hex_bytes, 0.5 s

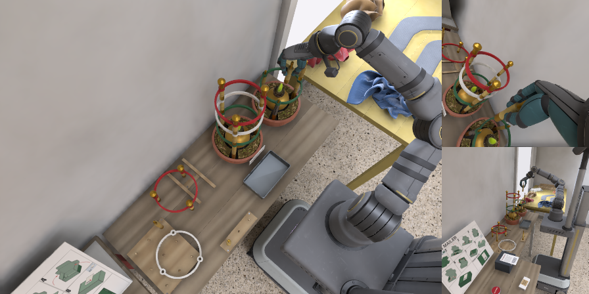R 184 709 528, 1 100 2, -93 0 36, 9, tips 13 27 105, 20 48 106, 6 49 105. Base. Camera 1106, -1 92 39, 100 2 0

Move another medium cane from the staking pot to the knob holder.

CD66F08C47E37F73B9FFF800800800800800800800800800800800800
